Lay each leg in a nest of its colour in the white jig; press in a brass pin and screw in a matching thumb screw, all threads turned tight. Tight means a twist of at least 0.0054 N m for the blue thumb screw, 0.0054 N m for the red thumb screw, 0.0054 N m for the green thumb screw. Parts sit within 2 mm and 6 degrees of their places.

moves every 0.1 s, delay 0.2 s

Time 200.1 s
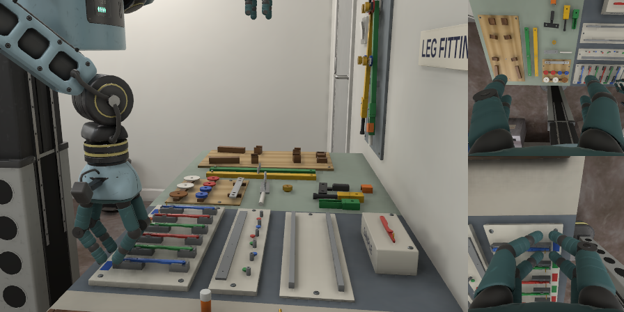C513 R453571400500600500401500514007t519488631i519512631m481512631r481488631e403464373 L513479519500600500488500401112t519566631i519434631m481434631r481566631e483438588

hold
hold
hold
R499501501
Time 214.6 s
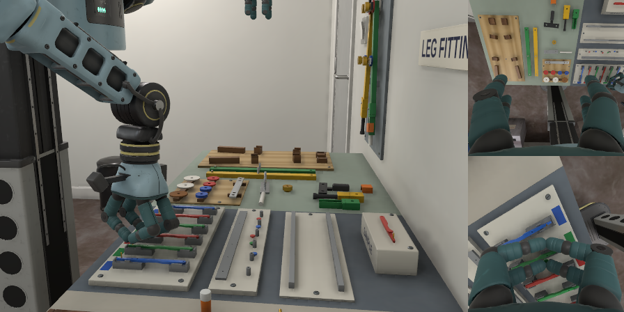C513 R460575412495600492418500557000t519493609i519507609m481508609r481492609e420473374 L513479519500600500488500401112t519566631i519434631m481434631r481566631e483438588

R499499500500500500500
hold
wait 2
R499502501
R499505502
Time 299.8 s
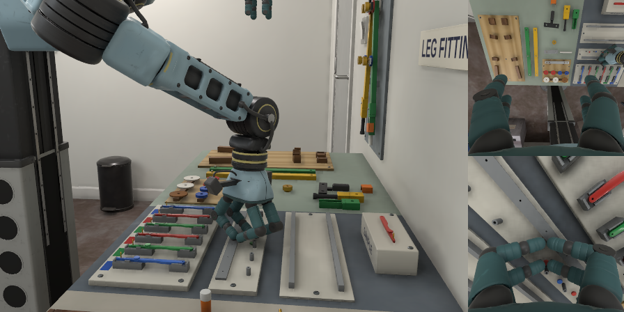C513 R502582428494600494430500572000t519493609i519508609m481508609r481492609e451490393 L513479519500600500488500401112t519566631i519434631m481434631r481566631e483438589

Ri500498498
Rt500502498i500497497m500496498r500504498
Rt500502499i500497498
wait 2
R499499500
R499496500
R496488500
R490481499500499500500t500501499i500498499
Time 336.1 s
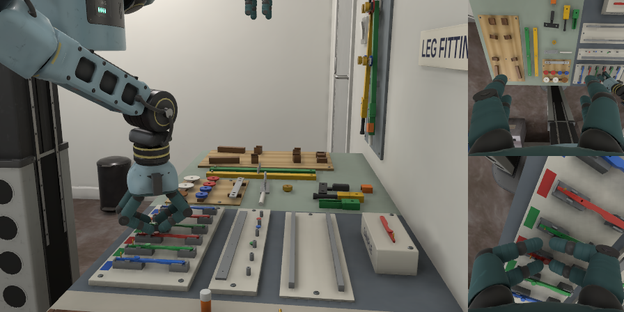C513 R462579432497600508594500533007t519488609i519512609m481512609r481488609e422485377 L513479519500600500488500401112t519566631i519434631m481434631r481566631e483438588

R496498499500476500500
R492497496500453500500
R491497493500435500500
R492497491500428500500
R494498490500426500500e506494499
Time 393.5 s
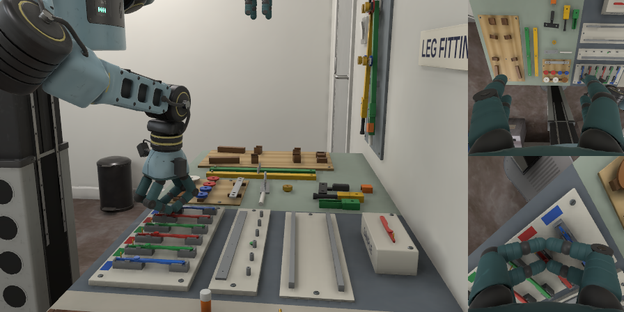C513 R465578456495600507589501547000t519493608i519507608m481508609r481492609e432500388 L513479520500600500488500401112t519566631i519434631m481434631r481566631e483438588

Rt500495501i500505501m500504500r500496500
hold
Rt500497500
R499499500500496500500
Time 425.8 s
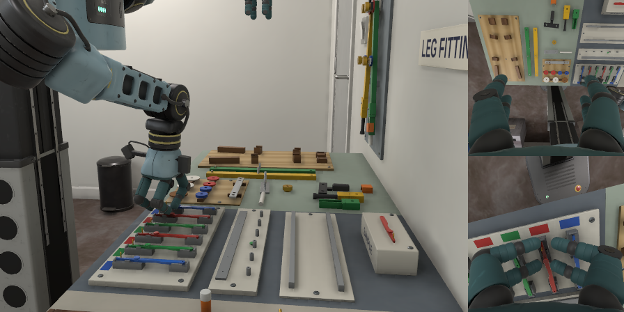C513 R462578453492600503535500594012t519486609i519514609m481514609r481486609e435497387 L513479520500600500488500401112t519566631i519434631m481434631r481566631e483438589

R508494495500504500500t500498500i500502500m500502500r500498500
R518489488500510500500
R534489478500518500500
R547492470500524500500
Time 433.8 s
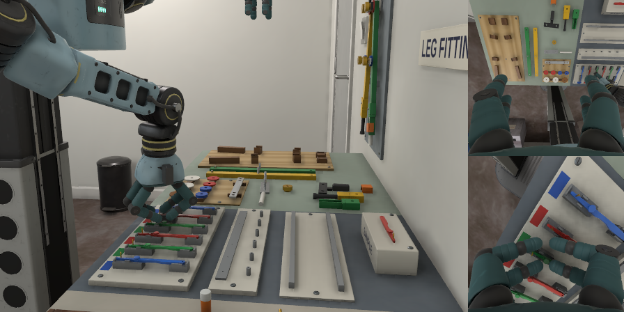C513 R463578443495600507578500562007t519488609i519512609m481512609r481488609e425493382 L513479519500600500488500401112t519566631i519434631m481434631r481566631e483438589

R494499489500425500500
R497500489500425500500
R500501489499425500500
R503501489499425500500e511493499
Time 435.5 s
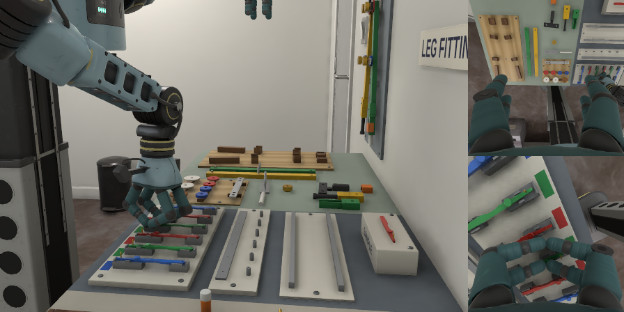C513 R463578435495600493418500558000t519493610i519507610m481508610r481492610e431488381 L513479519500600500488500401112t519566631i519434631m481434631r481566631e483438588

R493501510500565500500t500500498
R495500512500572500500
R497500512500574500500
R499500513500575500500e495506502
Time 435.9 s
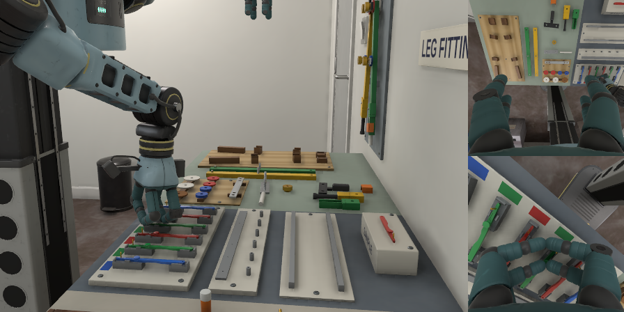C513 R461578438492600497469500595000t519493609i519506609m481508609r481492609e429490381 L513479519500600500488500401112t519566631i519434631m481434631r481566631e483438588

R502500512500575500500
R504500511501575500500
R507500509501575500500
R508500508501571500500i500499499
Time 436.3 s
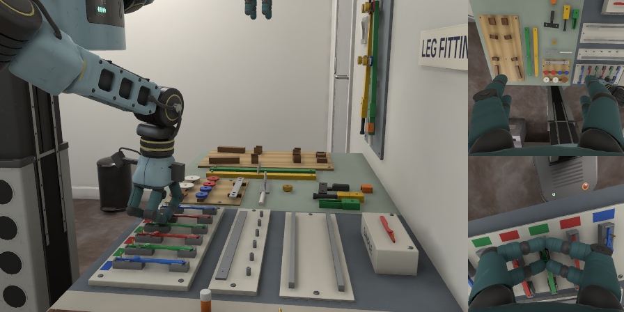C513 R462578443493600505563500578000t519493609i519506609m481508609r481492609e427493382 L513479519500600500488500401112t519566631i519434631m481434631r481566631e483438588

R505500505500551500500t500499500i500501499m500500499r500501499
Rt500497500i500503500m500502500r500498500
R500500501t500495500i500505500m500504500r500496500
Rm500504501
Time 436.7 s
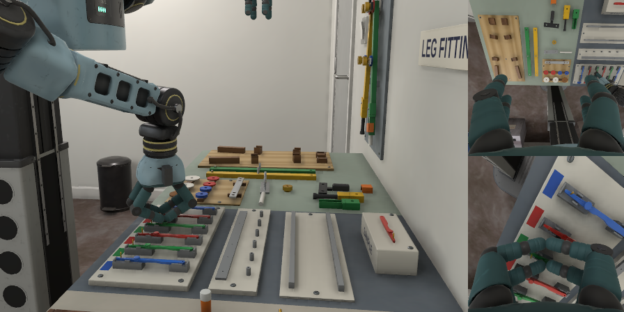C513 R464578444497600508594500535000t519492609i519508608m481508609r481492609e424495382 L513479520500600500488500401112t519566631i519434631m481434631r481566631e483438589

hold
R499499500500496500500
R496498499500476500500
R493497496500452500500
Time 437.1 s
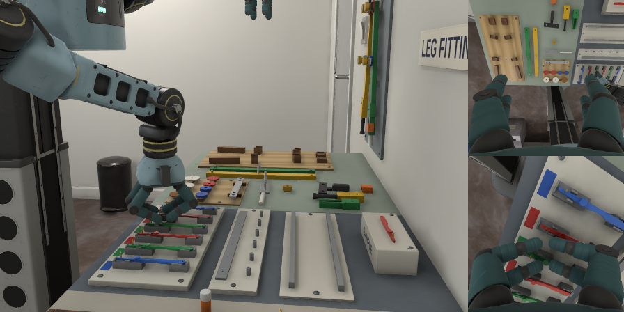C513 R464578444497600508594500534007t519488609i519511609m481512609r481488609e424495382 L513479519500600500488500401112t519566631i519434631m481434631r481566631e483438588

R491497494500435500500
R491497491500428500500
R493498490500426500500e509491497
R496499489500425500500e511491498
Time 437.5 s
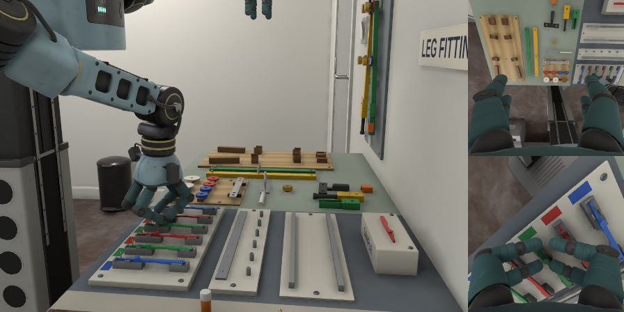C513 R461578442493600505555500584007t519488609i519512609m481512609r481488609e426493382 L513479519500600500488500401112t519566631i519434631m481434631r481566631e483438588

R499500488500425500500
R501501488499425501500
R504502489499425500500
R506502491499429500500t500505500i500495500m500495499r500505500
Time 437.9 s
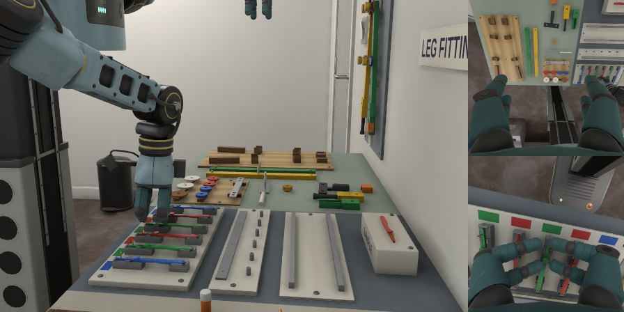C513 R461578438492600498471500596007t519488609i519512609m481512609r481488609e429490381 L513479519500600500488500401112t519566631i519434631m481434631r481566631e483438588

R505501494500450500500
R502500497500473500500m500495500r500505500
Rt500505500i500495500m500495500r500505500
Rt500501500i500499499m500499499r500502499
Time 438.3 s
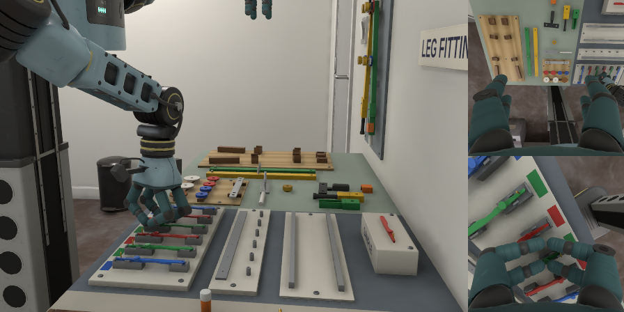C513 R463578435495600493419500559000t519492609i519508609m481508609r481492609e430489381 L513479519500600500488500401112t519566631i519434631m481434631r481566631e483438588

Rt500500499i500499498m500498498r500502498
R498501501499504500500t500500499i500499498
R496500504500525500500
R494500507500548500500
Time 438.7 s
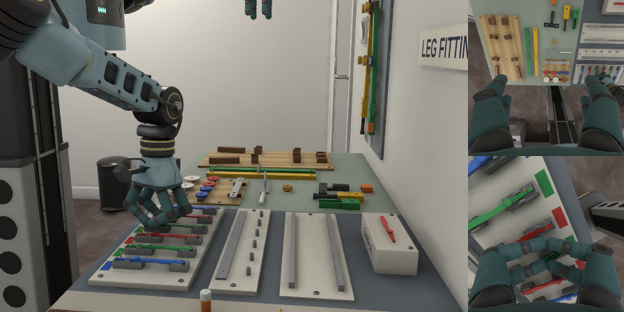C513 R463578435495600493418500557000t519493608i519507608m481508609r481492609e430489381 L513479519500600500488500401112t519566631i519434631m481434631r481566631e483438588

R493500510500565500500
R494500511500572500500e495506501
R497500512500574500500e495505501
R500500512500575500500
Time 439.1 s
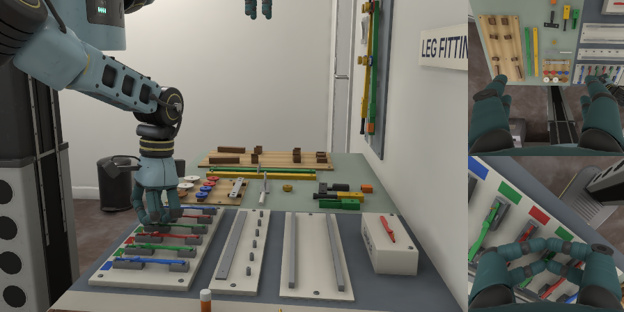C513 R461578438492600497469500595000t519493609i519507608m481508609r481492609e429491381 L513479519500600500488500401112t519566631i519434631m481434631r481566631e483438588

R502500512500575500500
R504500511501575500500 L499500501
R506500510501575500500
R507500508501571500500
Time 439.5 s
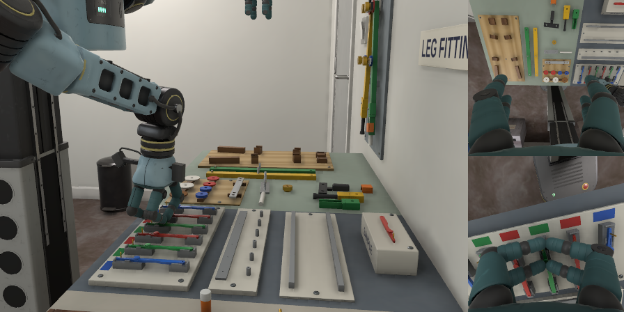C513 R462578442493600505563500578000t519493609i519507608m481508609r481492609e426493382 L513479520500600500488500401112t519566631i519434631m481434631r481566631e483438588

R506500505500551500500t500499500i500500499m500500499r500501499
R503500503t500497500i500503500m500502500r500498500
Rt500495501i500505501m500504501r500496501
Rm500504501r500496501
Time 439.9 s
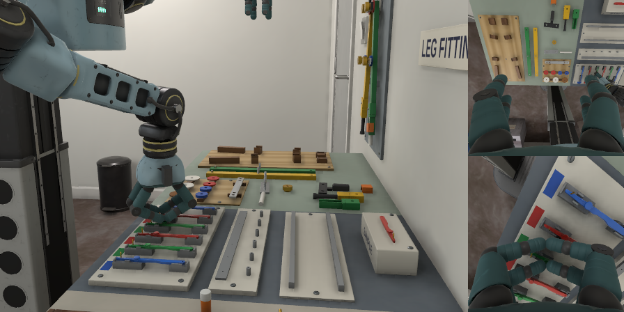C513 R464578444496600508594501535000t519492609i519508608m481508608r481492608e424495382 L513479520500600500488500401112t519566631i519434631m481434631r481566631e483438589

hold
R498499500500496500500t500499500
R495498498500476500500
R492497496500452500500
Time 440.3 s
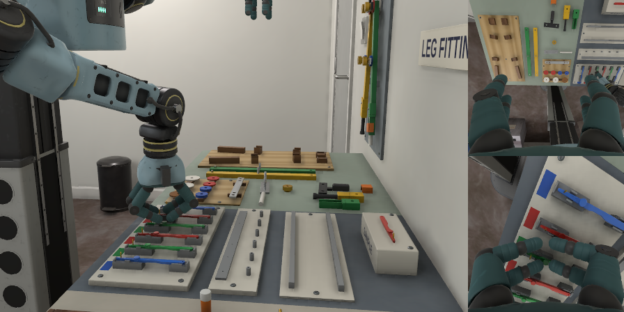C513 R464578444496600508593500536007t519488609i519512609m481512609r481488609e424495382 L513479520500600500488500401112t519566631i519434631m481434631r481566631e483438589

R491497493500435500500e509491497
R492498491500428500500e510490497
R494498490500426500500
R496499489500425500500
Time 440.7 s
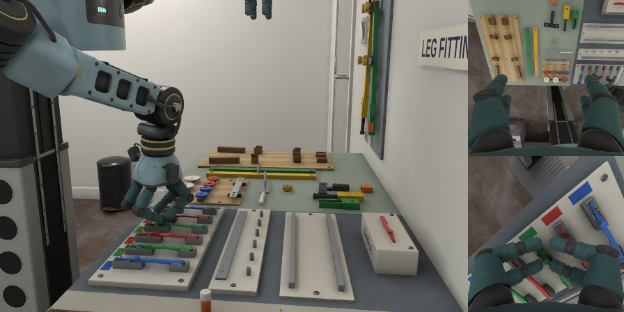C513 R461578442492600504546500589007t519488609i519512609m481512609r481488609e426492381 L513479520500600500488500401112t519566631i519434631m481434631r481566631e483438589

R499500489500425500500
R501501488499425500500
R504501489499425500500
R505502491499429500500
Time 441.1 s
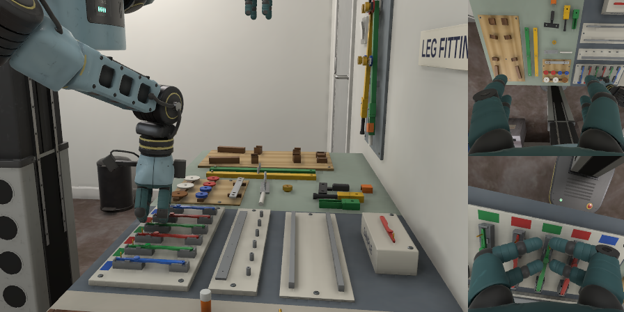C513 R461578438492600498471500596007t519488609i519512609m481512609r481488609e428490381 L513479520500600500488500401112t519566631i519434631m481434631r481566631e483438589

R504501494500450500500
R502501497500473500500
hold
hold
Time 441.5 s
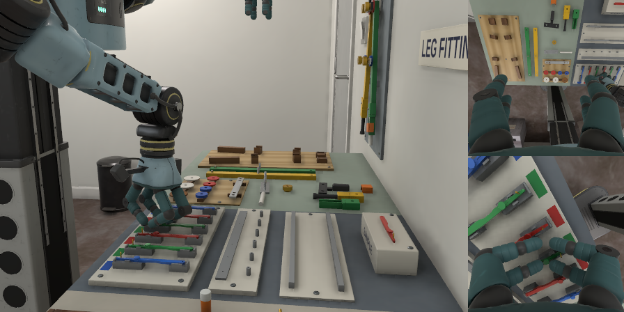C513 R463578435495600493418500558007t519488609i519512609m481512609r481488609e430489381 L513479520500600500488500401112t519566631i519434631m481434631r481566631e483438589

hold
R499499501
Rt500505500i500495500m500495500r500505500
hold
Rt500505500i500495500m500495500r500505500
Rt500505500i500495500m500495500r500505500
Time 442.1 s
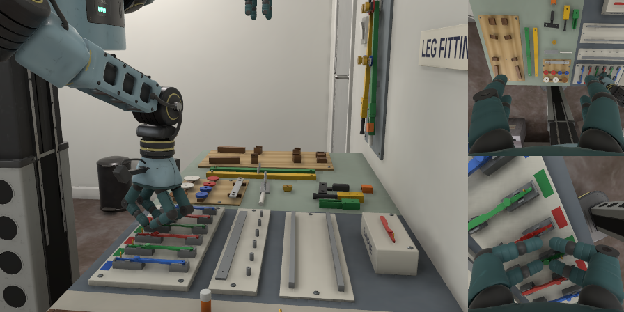C513 R463578435495600493418500557004t519490609i519510609m481510609r481490610e430489381 L513479520500600500488500401112t519566631i519434631m481434631r481566631e483438589

R498500502500513501500t500502499i500498499m500497498r500503498
R495500505500536501500i500498498m500497497r500504497
R494501508500558500500t500501498e498505501
R494500511499570500500i500498498
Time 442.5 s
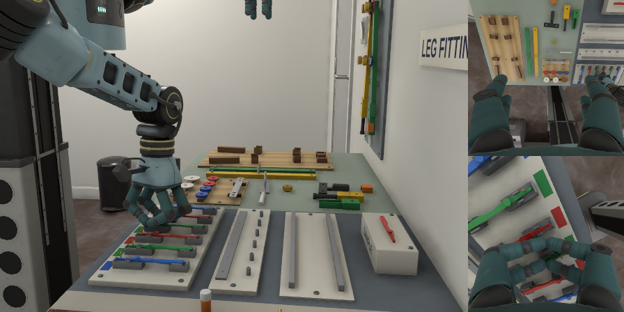C513 R462578435494600493422500563000t519494610i519507610m481508610r481492610e430489381 L512479520500600500488500401112t519566631i519434631m481434631r481566631e483438589

R496500512500574500500
R498500513500574500500m500496498
R500500513500575500500
R503500512500575500500
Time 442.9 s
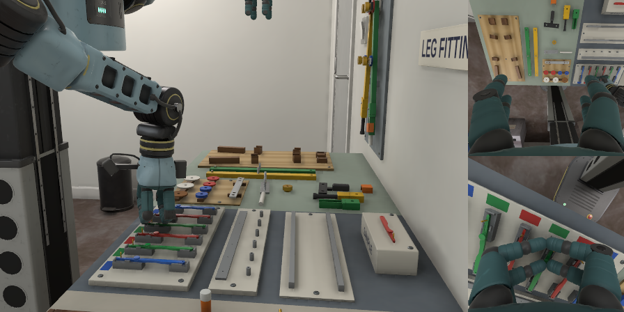C513 R461578439491600500502500600000t519494609i519507609m481508609r481492609e428491381 L513479519500600500488500401112t519566631i519434631m481434631r481566631e483438588

R505500511500575500500
R507500509500575500500
R507500506501562500500t500500499m500497498r500503498
R504500504501538499500t500498500i500501500m500500499r500500499
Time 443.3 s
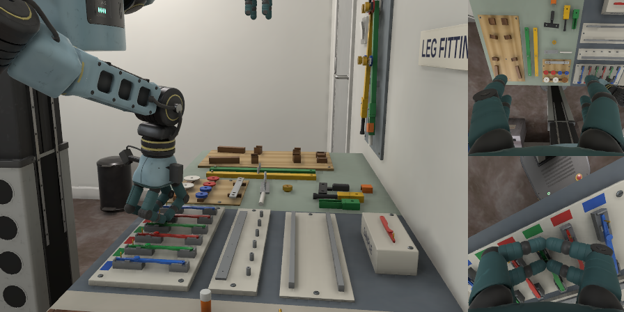C513 R463578443494600506578501562000t519494609i519507609m481508609r481492609e425494382 L513479520500600500488500401112t519566631i519434631m481434631r481566631e483438589

R501500502500517499500t500495500i500504500m500503499r500497499
Rt500495501i500505501m500504500r500496500
R500500501500501500500t500496500i500504500m500504500r500496500
hold
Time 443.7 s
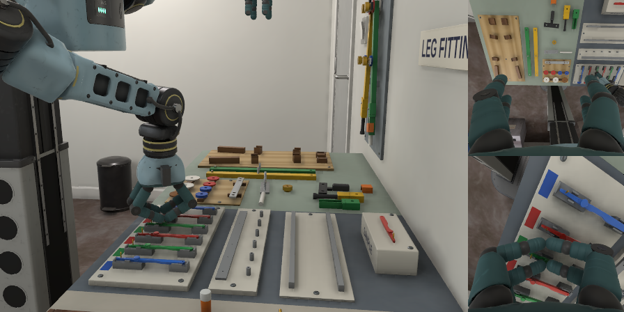C513 R464578444497600508594500533002t519491609i519509609m481509609r481491609e424495382 L513479520500600500488500401112t519566631i519434631m481434631r481566631e483438589

R498499499500486500500e505495499
R494497497500463500500i500501500
R491497494500442500500
R491497492500431500500
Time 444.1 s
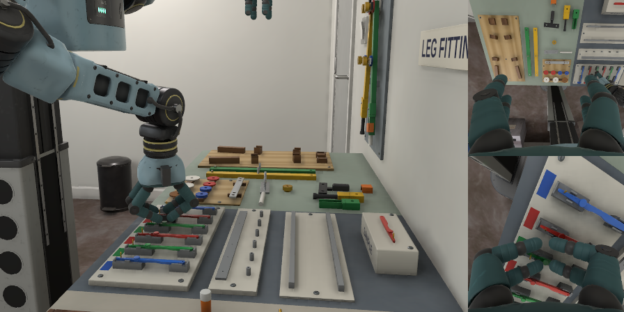C513 R463578444496600507588500547008t519488609i519512609m481512609r481488609e425494382 L513479520500600500488500401112t519566631i519434631m481434631r481566631e483438589

R492498490500427500500
R494499489500426501500
R497499489500425501500
R500500489499425500500
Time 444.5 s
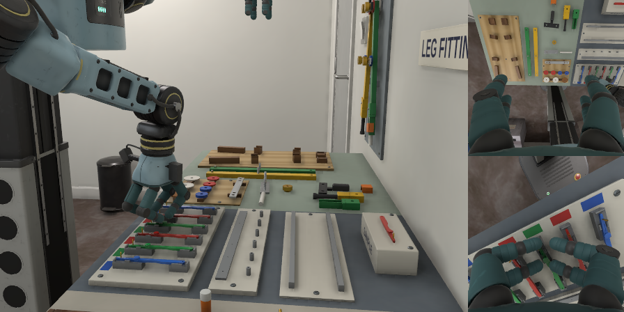C513 R461578441492600503536500593008t519488609i519512609m481512609r481488609e427491381 L513479520500600500488500401112t519566631i519434631m481434631r481566631e483438589

R503501489499425500500
R505502490500425500500
R505502492500438500500t500505500i500495500m500495500r500505500e510494500
R503501495500461500500
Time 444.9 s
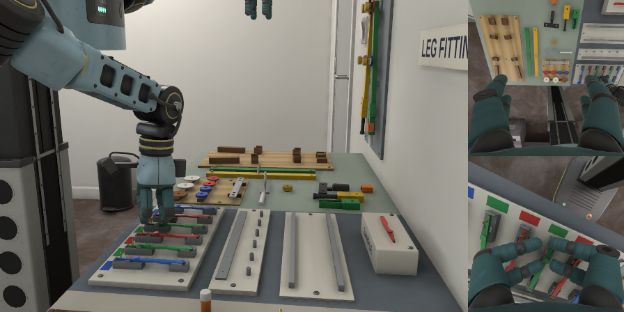C513 R461578437492600496451500587008t519488609i519512609m481512609r481488609e429490381 L513479520500600500488500401112t519566631i519434631m481434631r481566631e483438589

Rt500505500i500495500m500495500r500505500
Rt500505500i500495500m500495500r500505500
Rt500501500i500498499m500498499r500502499
Rt500500499i500498498m500498498r500502498
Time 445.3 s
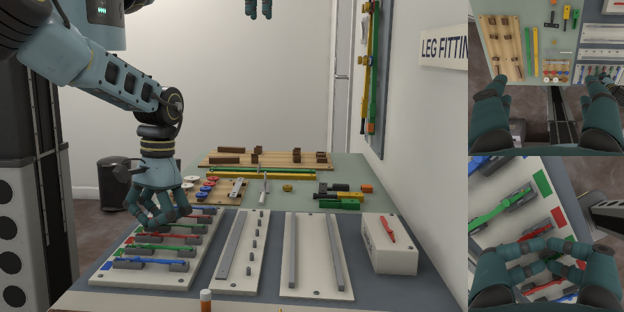C513 R463578435495600493418500557000t519493609i519508609m481508609r481492609e431488381 L513479520500600500488500401112t519566631i519434631m481434631r481566631e483438589

R498500502500514500500
R495500505500537500500
R493500509500558500500i500499499
R493500511500569500500
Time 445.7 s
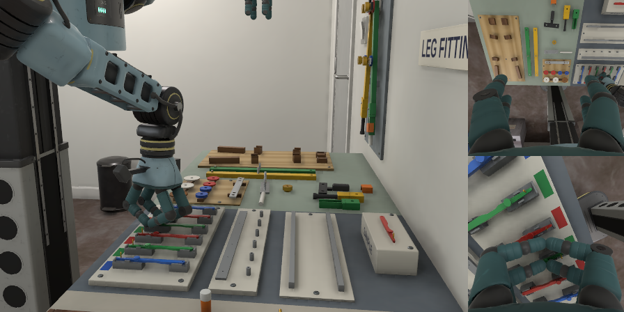C513 R462578436494600494427500569000t519493608i519506608m481508609r481492609e430489381 L513479520500600500488500401112t519566631i519434631m481434631r481566631e483438589

R495500512500573500500
R498500513500575500500
R501500513500575500500
R503500512500575500500
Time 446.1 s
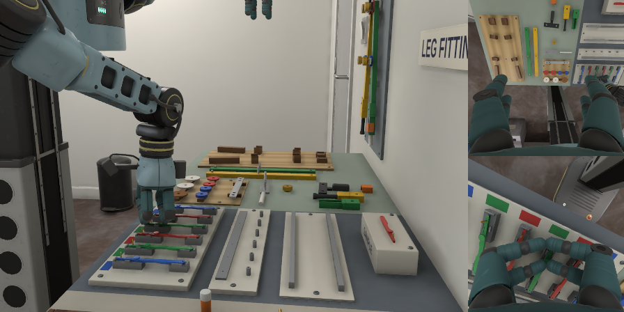C513 R461578439491600499490500600000t519493608i519506608m481508609r481492609e428492381 L513479519500600500488500401112t519566631i519434631m481434631r481566631e483438589

R505500510500575500500e494505502
R507500509500575500500
R507500507500562500500
R505500504500538499500t500498500i500502500m500501499r500499499
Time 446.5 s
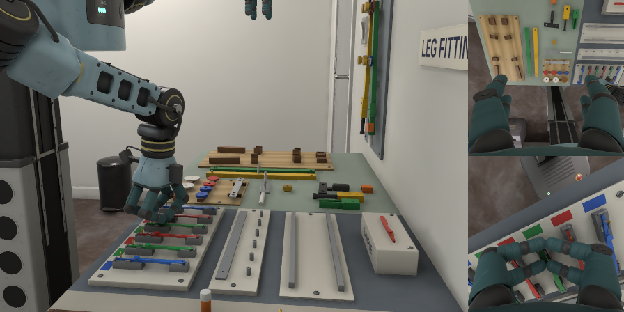C513 R462578443493600506571501571000t519493608i519506608m481508609r481492609e425494382 L513479520500600500488500401112t519566631i519434631m481434631r481566631e483438589

R502499502500517499500t500496501i500505501m500503500r500497500
Rt500496500m500504500r500496500
R499499500t500497501
Ri500502500
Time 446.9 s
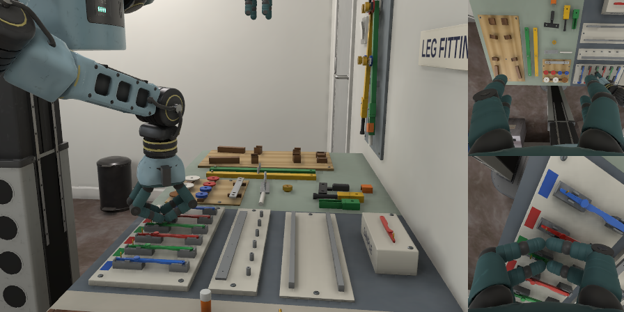C513 R464578444497600508594500533002t519490609i519509609m481509608r481491609e424495382 L513479520500600500488500401112t519566631i519434631m481434631r481566631e483438589

R497499499500486500500t500499500
R494498497500463500500
R492497495500442500500
R491497493500431501500
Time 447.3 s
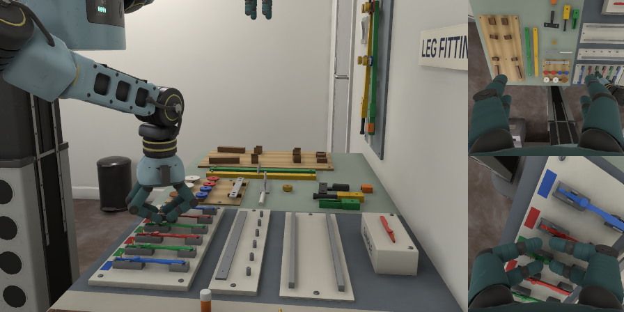C513 R464578444496600507591500541007t519488609i519512609m481512609r481488609e425494382 L513479520500600500488500401112t519566631i519434631m481434631r481566631e483438589

R493498490500427501500
R495499489500426501500
R497500488500425500500
R499500488500425500500
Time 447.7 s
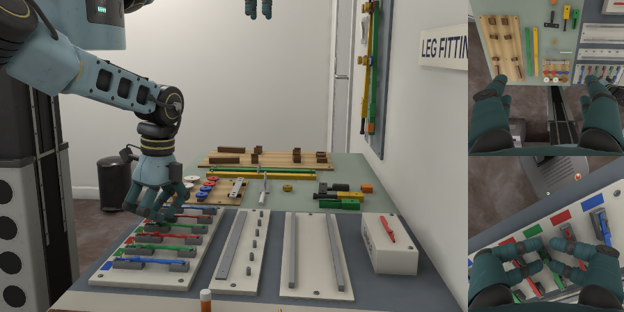C513 R461578441492600503536500593008t519488609i519512609m481512609r481488609e427492381 L513479520500600500488500401112t519566631i519434631m481434631r481566631e483438589

R502501489500425500500e511492499
R505502490500425500500
R505502493499438500500
R503501496499461500500
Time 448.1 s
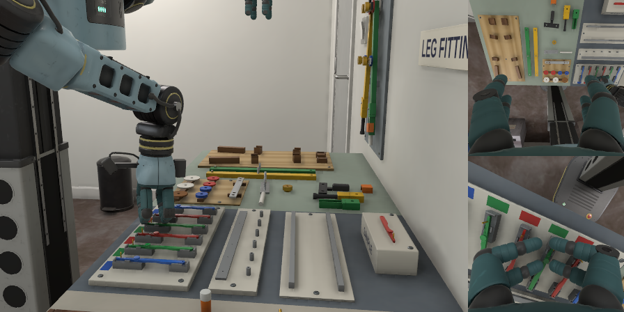C513 R461578437493600496451500587008t519488609i519512609m481512609r481488609e430489381 L513479520500600500488500401112t519566631i519434631m481434631r481566631e483438589

hold
hold
hold
hold
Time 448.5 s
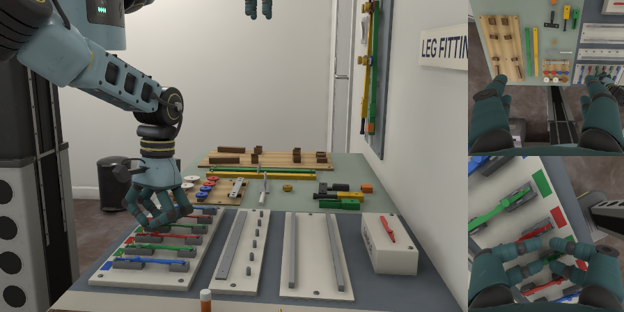C513 R463578435495600493418500557008t519488609i519512609m481512609r481488609e431489381 L513479520500600500488500401112t519566631i519434631m481434631r481566631e483438589

R500499500t500505500i500495500m500495500r500505500
hold
Rt500505500i500495500
R499499501500504500500t500505500i500495500m500495500r500505500
R497500503500525500500t500501499i500498499m500498499r500502499
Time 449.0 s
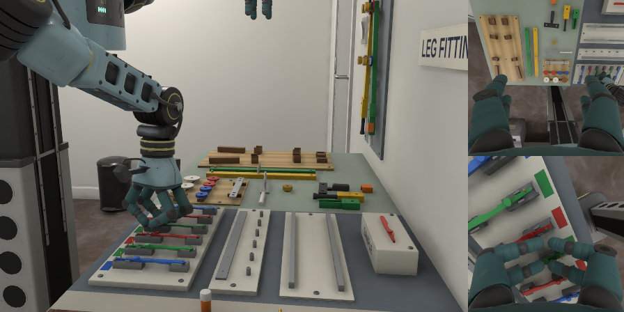C513 R463578435495600492418500557000t519492609i519508609m481508609r481492609e431489381 L513479520500600500488500401112t519566631i519434631m481434631r481566631e483438589

R494500506500548500500i500498498m500498498r500502498
R493501509500565500500
R494500511500572500500i500499498
R497500512500574500500
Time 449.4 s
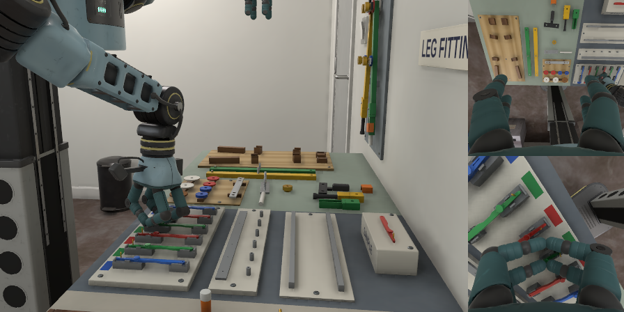C513 R462578436493600495441500581000t519493609i519506609m481508609r481492609e429490381 L513479520500600500488500401112t519566631i519434631m481434631r481566631e483438589

R499500513500575500500
R502500513500575500500e495506501
R504500512500575500500
R507500510500575500500
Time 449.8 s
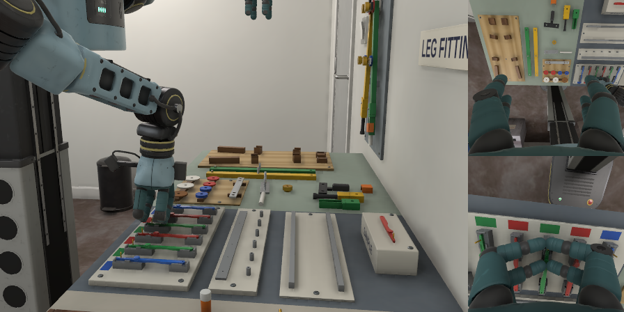C513 R461578440491600502523501597000t519493608i519507608m481508609r481492609e427493382 L513479520500600500488500401112t519566631i519434631m481434631r481566631e483438589

R508500508500571499500
R506500505500551499500t500499500i500501500m500499499r500500499
Rt500497501i500503501m500502500r500498500
Rt500495500i500505500m500504500r500496500
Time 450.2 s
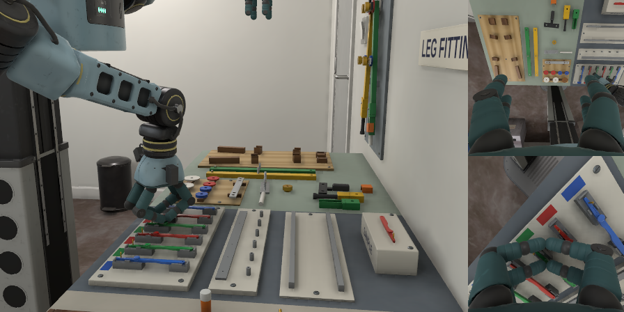C513 R464578444495600507589501547000t519493608i519507608m481508609r481492609e425495382 L513479520500600500488500401112t519566631i519434631m481434631r481566631e483438588

Rt500496501i500504501
Ri500503500
R498499500500496500500
R495498498500476500500
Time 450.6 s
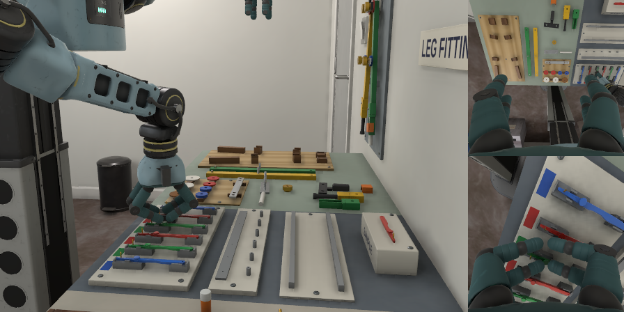C513 R464579444497600508594500533007t519488609i519511609m481511609r481489609e424495382 L513479520500600500488500401112t519566631i519434631m481434631r481566631e483438588

R492497496500452500500
R491497493500435500500
R492497491500428500500
R494498490500426501500
